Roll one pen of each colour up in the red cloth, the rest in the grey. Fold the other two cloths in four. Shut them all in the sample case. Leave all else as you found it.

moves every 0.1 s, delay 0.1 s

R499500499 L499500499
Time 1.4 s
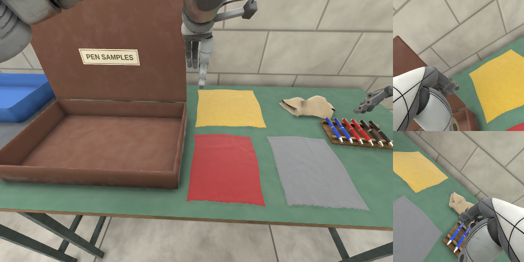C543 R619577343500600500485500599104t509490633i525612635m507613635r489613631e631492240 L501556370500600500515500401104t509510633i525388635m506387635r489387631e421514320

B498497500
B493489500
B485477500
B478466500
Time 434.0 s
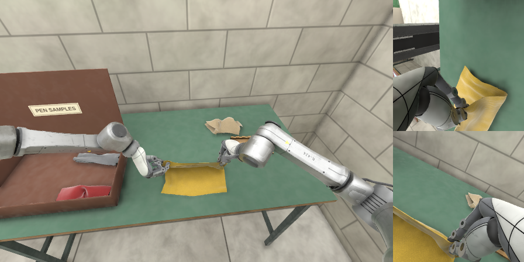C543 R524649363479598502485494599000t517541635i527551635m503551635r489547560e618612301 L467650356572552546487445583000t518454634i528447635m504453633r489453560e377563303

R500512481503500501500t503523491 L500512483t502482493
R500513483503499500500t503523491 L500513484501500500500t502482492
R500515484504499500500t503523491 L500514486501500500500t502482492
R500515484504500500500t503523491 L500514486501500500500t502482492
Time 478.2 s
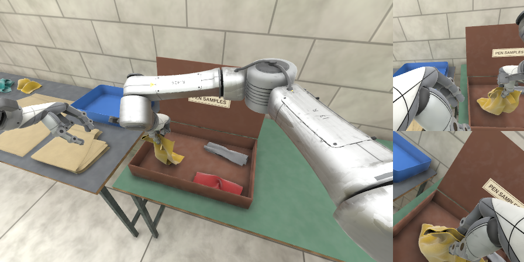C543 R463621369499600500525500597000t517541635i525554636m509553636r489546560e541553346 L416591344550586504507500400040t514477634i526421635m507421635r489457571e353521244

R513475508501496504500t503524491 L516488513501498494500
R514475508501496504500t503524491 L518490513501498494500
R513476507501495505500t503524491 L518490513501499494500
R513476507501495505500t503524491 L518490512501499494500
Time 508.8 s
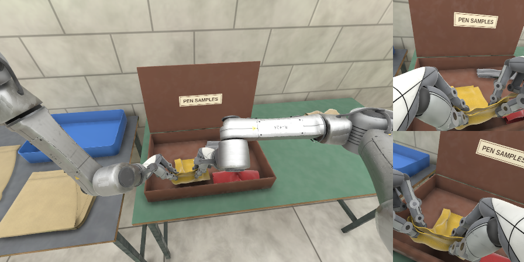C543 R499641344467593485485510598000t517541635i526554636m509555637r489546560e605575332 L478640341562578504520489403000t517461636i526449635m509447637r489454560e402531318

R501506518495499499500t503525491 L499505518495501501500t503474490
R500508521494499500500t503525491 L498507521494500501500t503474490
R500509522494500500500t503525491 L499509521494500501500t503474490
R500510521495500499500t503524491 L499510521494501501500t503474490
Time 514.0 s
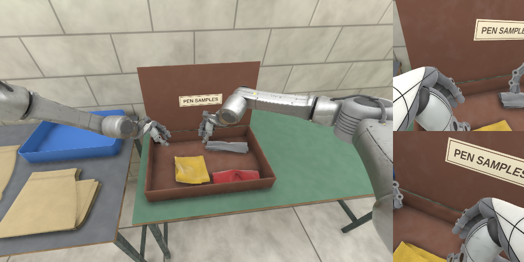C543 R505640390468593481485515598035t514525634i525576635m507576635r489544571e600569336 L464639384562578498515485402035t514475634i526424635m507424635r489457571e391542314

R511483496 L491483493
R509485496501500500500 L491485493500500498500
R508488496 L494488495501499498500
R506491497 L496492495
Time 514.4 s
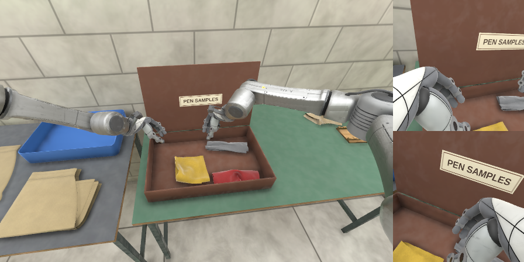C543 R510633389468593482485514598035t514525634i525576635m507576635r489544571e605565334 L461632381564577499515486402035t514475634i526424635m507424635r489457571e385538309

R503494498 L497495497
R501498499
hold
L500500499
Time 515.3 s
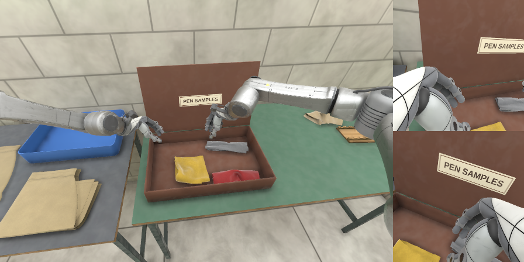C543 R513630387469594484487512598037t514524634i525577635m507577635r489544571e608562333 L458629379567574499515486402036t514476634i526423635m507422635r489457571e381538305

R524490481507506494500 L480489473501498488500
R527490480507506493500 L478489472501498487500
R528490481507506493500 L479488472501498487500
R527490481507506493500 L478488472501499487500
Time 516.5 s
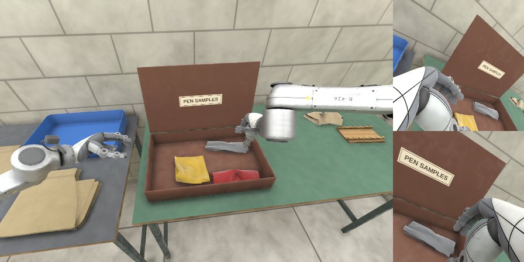C543 R544619370492598517510484598049t513518634i525583635m507584635r489544571e628549318 L437615349593536508515483403049t513482634i526417635m507416635r489457571e352584247

R502500498 L499500497501500498500
R500501499500500500500
R500501499
hold
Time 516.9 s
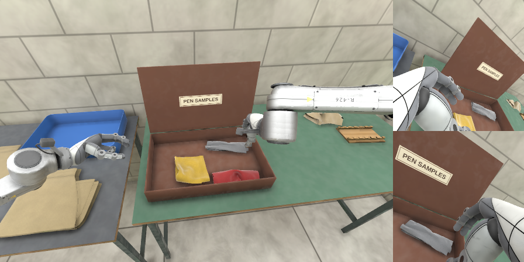C543 R545619370493598518511483598049t513518634i525583635m507584635r489544571e628549318 L436614348594534509515483403049t513482634i526417635m507416635r489457571e352587243

B500496500
B501490500
B502483500
B503476500
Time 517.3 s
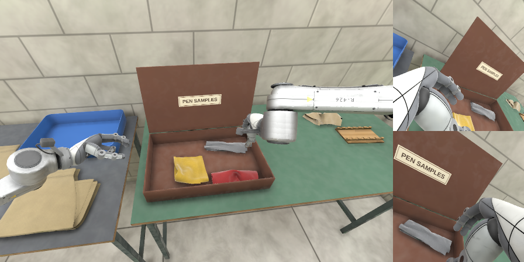C543 R545618370493598518511483598049t513518634i525583635m507584635r489544571e628549318 L436614348594533509515483403049t513482634i526417635m507416635r489457571e352587243

B504469500
B504462500
B505456500
B505451500
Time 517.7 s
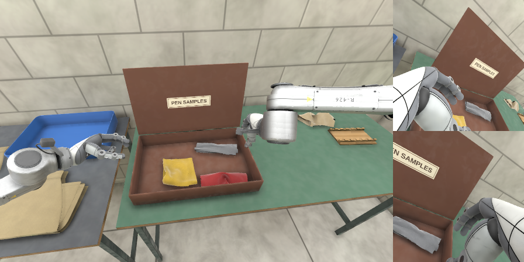C543 R545619370493598518511483598049t513518634i525583635m507584635r489544571e626549317 L436614348594534508515483403049t513482634i526417635m507416635r489457571e351587243

B506446500
B507441500
B507436500
B507433500
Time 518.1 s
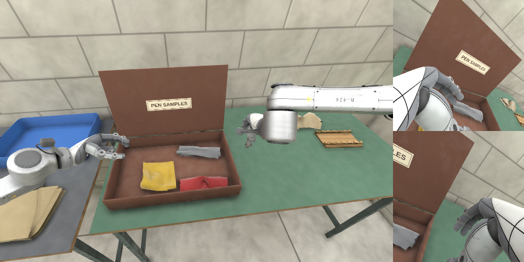C543 R545618370493598518511483598049t513518634i525583635m507584635r489544571e625549317 L436614348594534509515483403049t513482634i526417635m507416635r489457571e349587242

B508431500
B508429500
B508427500
B508426500
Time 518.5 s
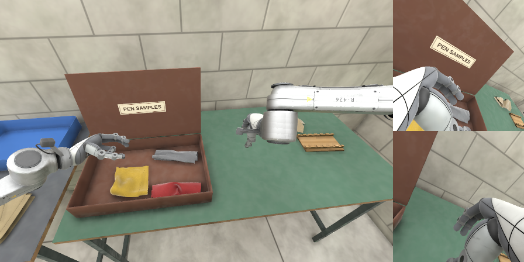C543 R545619370493598518511483598049t513518634i525583635m507584635r489544571e624549317 L436614348594534509515483403049t513482634i526417635m507416635r489457571e349587242

B509426500
B508427500
B508429500
B508431500
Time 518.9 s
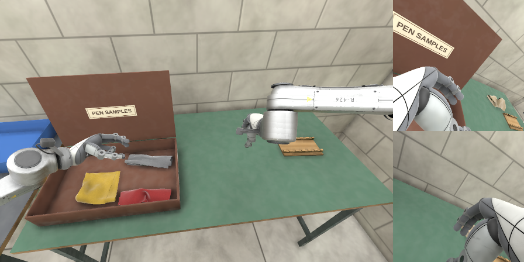C543 R545619370493598518511483598049t513518634i525583635m507584635r489544571e624549317 L436614348594534509515483403049t513482634i526417635m507416635r489457571e348587242

B508434500
B507438500
B506442500
B506446500
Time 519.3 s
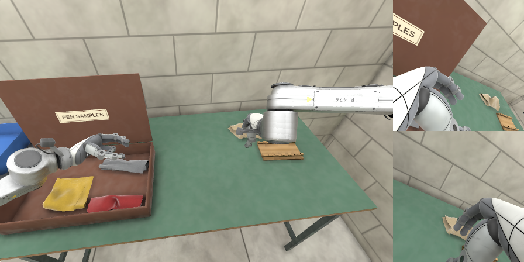C543 R545619370493598518511483598049t513518634i525583635m507584635r489544571e625549317 L436614348594534509515483403049t513482634i526417635m507416635r489457571e349587242

B505451500
B505457500
B504463500
B504470500
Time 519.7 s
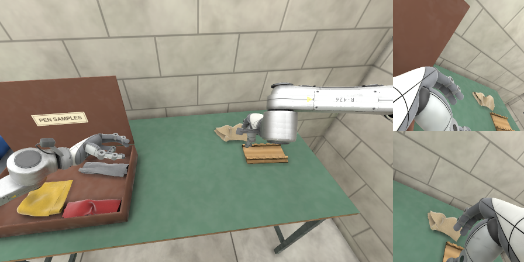C543 R545619370493598518511483598049t513518634i525583635m507584635r489544571e625549317 L436614348594534509515483403049t513482634i526417635m507416635r489457571e350587242

B503476500
B502484500
B501491500
hold
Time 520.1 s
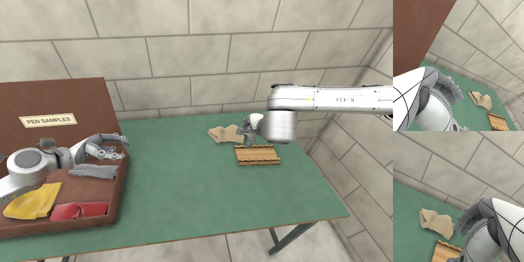C543 R545619370493598518511483598049t513518634i525583635m507584635r489544571e627549318 L436614348594534509515483403049t513482634i526417635m507416635r489457571e351587243

hold
hold
hold
hold
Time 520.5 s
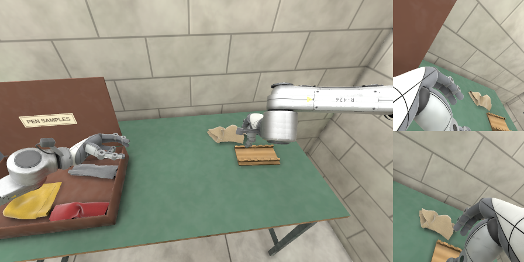C543 R545619370493598518511483598049t513518634i525583635m507584635r489544571e628549318 L436614348594534509515483403049t513482634i526417635m507416635r489457571e353587243

R497505508500499500500t500497500i500503500m500503500
R493510518500497501500t499495500i500505500m500505500
R490516528501496501500
R489518534501496501500
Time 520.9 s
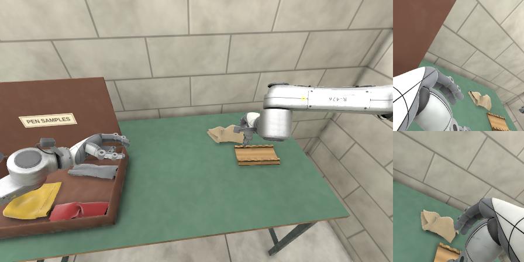C543 R543621375492598517508483598056t513515634i525587635m507587635r489544571e627550320 L436614348594534509515483403049t513482634i526417635m507416635r489457571e352587243

R487520536501495501500
R487520536501495501500
R487519536502495501500
R487519536502495501500
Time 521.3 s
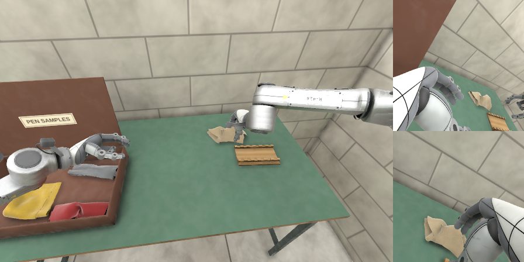C543 R537630390490598517502483598059t512513634i525588635m507588635r489544571e620556325 L436614348594534509515483403049t513482634i526417635m507416635r489457571e352587243

R487520536502495501500
R487520536502495502500
R487520536502495502500
R488519536501495501500
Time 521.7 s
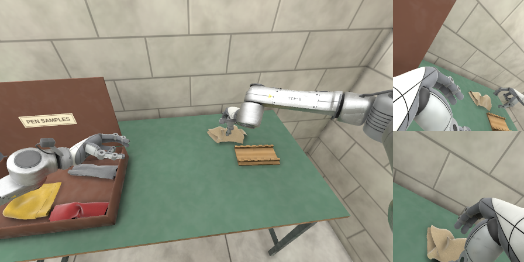C543 R530638406487598518495481598059t512513634i525588635m507588635r489544571e612563331 L436614348594534509515483403049t513482634i526417635m507416635r489457571e352587243

R487519537501495501500
R487519536502495501500
R489517532502496501500
R491514527502496501500
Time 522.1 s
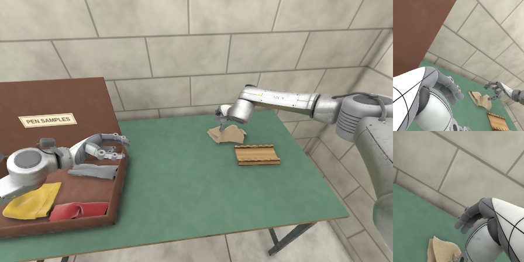C543 R524646421485597517488481597059t512513634i525588635m507588635r489544571e600568336 L436614348594534509515483403049t513482634i526417635m507416635r489457571e352587243

R493510520
R495507514501498501500
R498504508501499501500
hold
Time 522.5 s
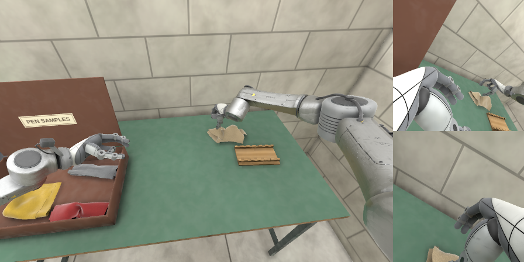C543 R521650429483597517484480597059t512513634i525588635m507588635r489544571e591571340 L436614348594534509515483403049t513482634i526417635m507416635r489457571e352587243

hold
hold
R499505500498502498500t501505500i500497500m500497500
R498510501496503496500t501506500i500495500m500495500
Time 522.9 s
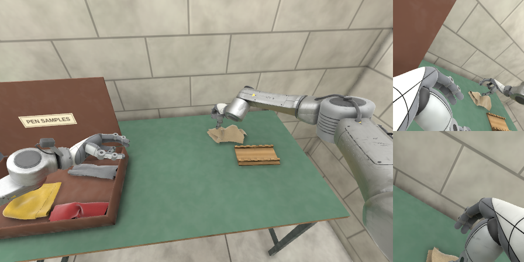C543 R521650429483597518485480597059t512513634i525588635m507588635r489544571e591572340 L436614348594534509515483403049t513482634i526417635m507416635r489457571e352587243

R497514502494504494500t501506500i500495500m500495500
R497516503493505492500i500495500m500495500
R497518503493506492500t500504500i500498500m500498500
R497518502494505492500t500499500
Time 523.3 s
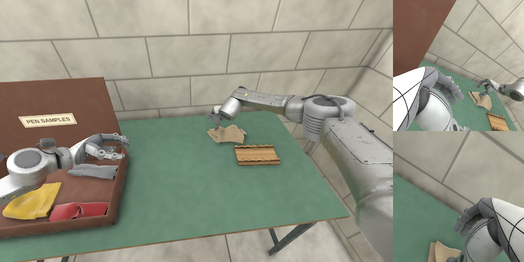C543 R520656430493599510490490599046t514520634i525582635m507582635r489544571e582573342 L436614348594534509515483403049t513482634i526417635m507416635r489457571e352587243

R498519501t500502500i500499500m500498500
R499518500499501498500t500499500m500499500
R501517499
R501513499
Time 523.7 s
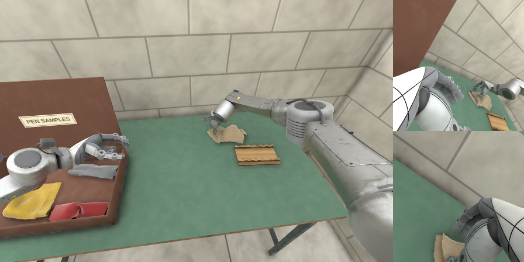C543 R519664431500600505493495600044t514521634i525581635m507581635r489544571e573577343 L436614348594534509515483403049t513482634i526417635m507416635r489457571e352587243

R501510499
R500508499
hold
hold
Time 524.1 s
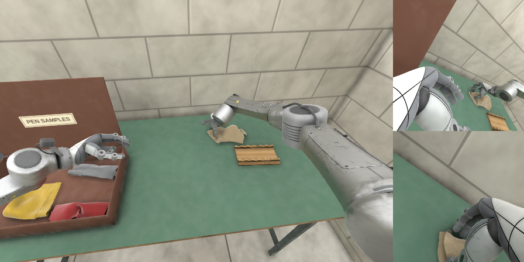C543 R519668431500600505493495600044t514520634i525581635m507581635r489544571e571580342 L436614348594534509515483403049t513482634i526417635m507416635r489457571e352587243

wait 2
Rt500502500i500499500m500498500
Rt501505500i500496500m500495500
Ri500496500
Rt501504500i500496500m500495500
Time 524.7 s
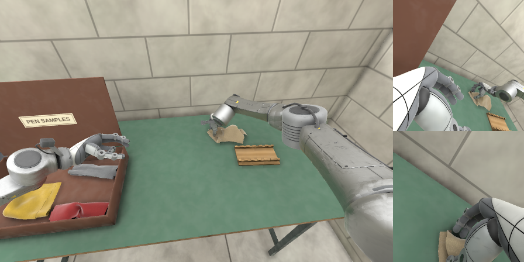C543 R519668431500600505493495600039t514523634i525578635m507577635r489544571e571580342 L436614348594534509515483403049t513482634i526417635m507416635r489457571e352587243

Rt501504500i500496500m500495500
Ri500496500m500495500
Rt501504500i500496500m500495500
Rt501504500i500496500m500495500
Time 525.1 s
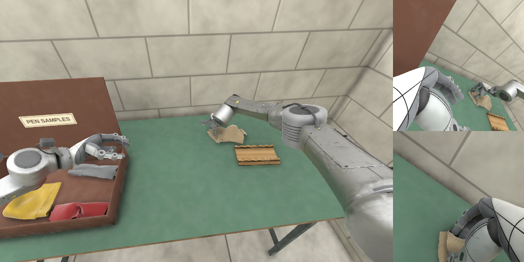C543 R520668431500600505493495600029t515527634i525573635m507571635r489544571e571580342 L436614348594534509515483403049t513482634i526417635m507416635r489457571e352587243

Rt501504500i500496500m500495500
Rt501504500i500496500m500495500
Rt501504500i500495500m500495500
Rt501504500i500495500m500495500
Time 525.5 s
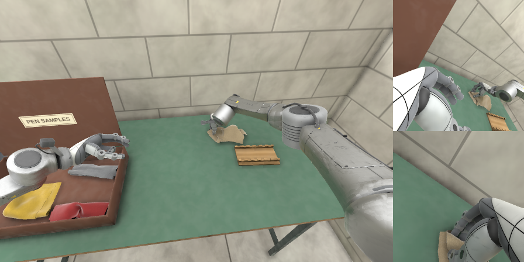C543 R520668431500600505493495600019t516532634i525568635m507565635r489544571e571580342 L436614348594534509515483403049t513482634i526417635m507416635r489457571e352587243

Rt501504500i500495500m500495500
Rt501504500i500495500m500495500
Rt501504500i500495500m500495500
Rt501504500i500495500m500495500
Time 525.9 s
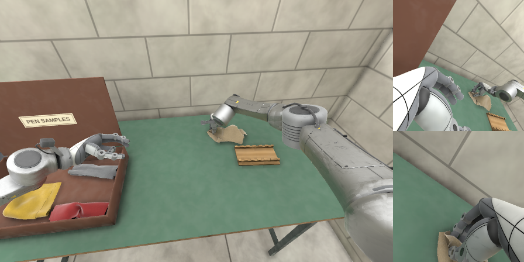C543 R520668431500600505493495600008t516537634i525562636m507559636r489544571e571580342 L436614348594534509515483403049t513482634i526417635m507416635r489457571e352587243

Rt501504500i500494500m500495500
Rt501504500i500494500m500494500
Rt501505500i500494499
Rt501506500i500494499
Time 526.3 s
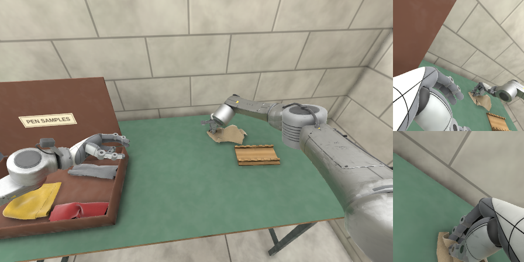C543 R520668431500600505493495600000t517539635i526557636m507554636r489544571e571580342 L436614348594534509515483403049t513482634i526417635m507416635r489457571e352587243

Rt501507500
Rt501508498i499497499m499495497
Rt502515495i497493498m499492496r500500497
Rt503521492i496489496m498489494
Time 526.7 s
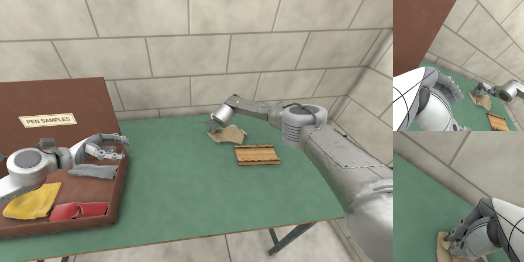C543 R520668431500600505493495600000t517540636i527554636m507554637r489544571e571580342 L436614348594534509515483403049t513482634i526417635m507416635r489457571e352587243

Rt503522492r500500497
Rt503522492m499489494r500500497
Rt502522492r500500497
R501500499t502522492r500500497
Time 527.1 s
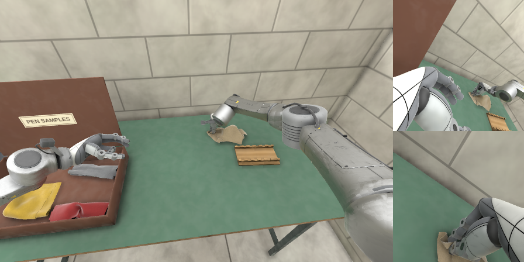C543 R520668431500600505493495600000t517541635i526554636m506552636r489544567e571580342 L436614348594534509515483403049t513482634i526417635m507416635r489457571e352587243

Rt502521492r500501497
Rt502521492r500501497
Rt502521492r500501497
Rt502521492
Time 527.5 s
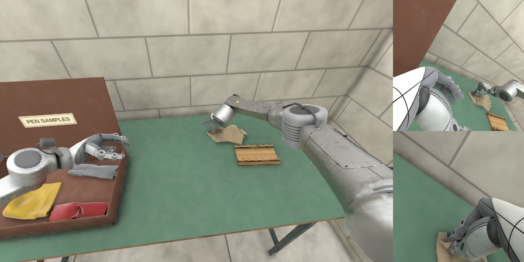C543 R520668431500600505493495600000t517541635i526554636m506552636r489545563e571580342 L436614348594534509515483403049t513482634i526417635m507416635r489457571e352587243

Rt502521492r500501498
Rt502521492
Rt502522492r500502499
Rt502522492
Rt502522492
Rt502521492
R501499499t502521492
Rt502522492
Rt502522492
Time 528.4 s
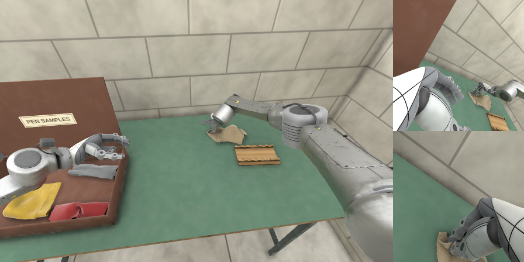C543 R520668431500600505493495600000t517541635i526554636m506552636r489547560e571580342 L436614348594534509515483403049t513482634i526417635m507416635r489457571e352587243

Rt502522492
Rt502521492
Rt502521492
Rt502522492
R500499499t502522492
R497491498501500501500t502522492
R495481496502499502500t502522492
R492470495502498503500t502522492
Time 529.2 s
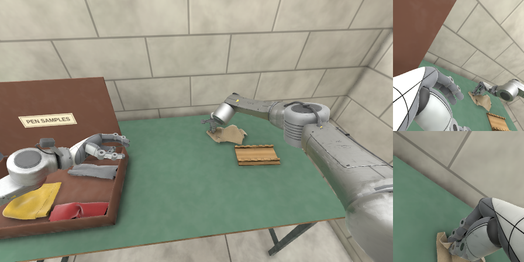C543 R519665431499600506493494600000t517541635i526554636m506552636r489547560e572579342 L436614348594534509515483403049t513482634i526417635m507416635r489457571e352587243

R491464495503498503500t502521492
R489462495503499504500t502521492
R489462494503499504500t502522492
R490462493502498503500t502522492
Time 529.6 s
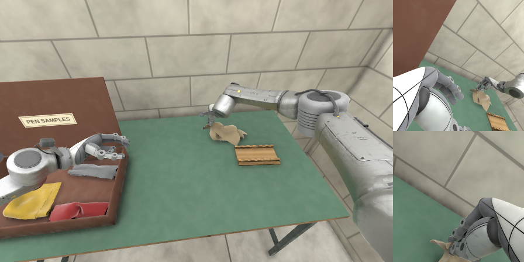C543 R514651429494599511491489599000t517541635i526553636m506552636r489547560e578570344 L436614348594534509515483403049t513482634i526417635m507416635r489457571e352587243

R489462492502498504500t502522492
R489463490501498504500t502521492
R488463488501498504500t502521492
R488465486500498504500t502522492
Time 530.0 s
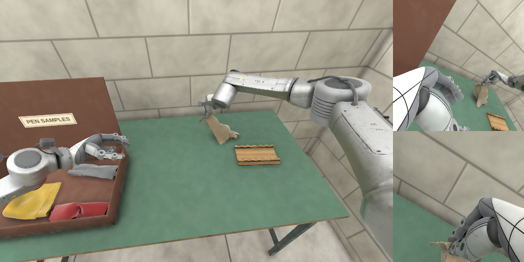C543 R510634426488598513489485598000t517541635i526553636m506552636r489547560e584561344 L436614348594534508515483403049t513482634i526417635m507416635r489457571e352587243

R488465485500498504500t502522492
R489465485500498503500t502522492
R488465484500498503500t502521492
R488465484500498504500t502521492
